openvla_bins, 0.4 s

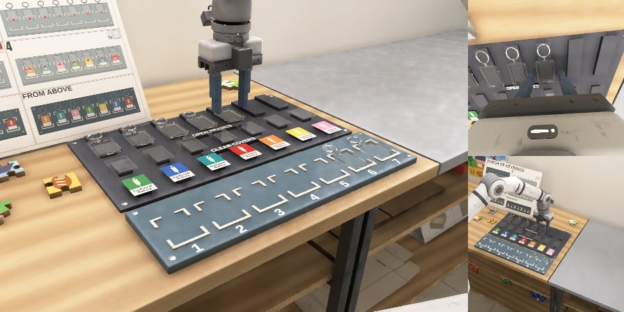R -8 -100 799, -2 88 47, 82 -26 52, 51. Camera 317, 2 -88 -47

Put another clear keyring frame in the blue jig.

127 130 129 128 128 128 117
